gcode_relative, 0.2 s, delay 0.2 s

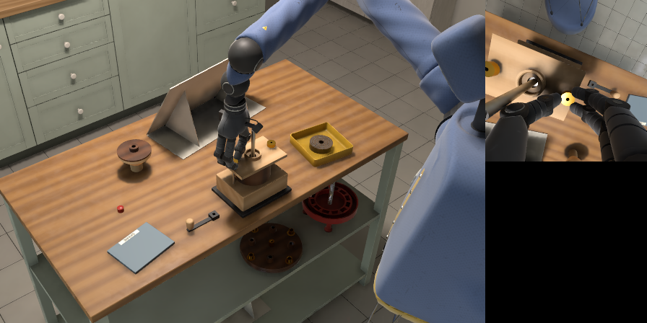R 674 -56 1019, 1 0 -100, 7 100 0, 15, tips 0 -20 176, 15 19 177, -15 18 177. Camera 24 1093 2122, 36 -67 -64, -87 -49 1

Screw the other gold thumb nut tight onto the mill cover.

G91 G1 X1.2 Y0.6 Z0.3 A0.1 B0.0 C20.5 S20.3
M100 (middle) 0.0 1.0 0.1
